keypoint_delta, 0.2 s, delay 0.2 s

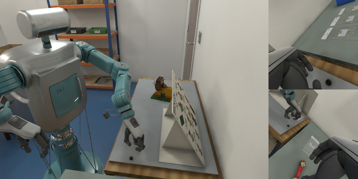R -337 436 422, 0 100 0, 98 0 -18, 43, tips 15 18 124, 21 76 125, 4 76 126. L -25 591 568, -12 99 -13, -75 0 66, 15, tips 18 -26 106, 17 -68 108, 6 -44 74. Base. Camera 659, -2 47 88, 100 4 0

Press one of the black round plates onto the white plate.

R500500500496501501505501499t500500500i500501500m500500500 L494522491497500503504499497i500500500m500500499 B500500500
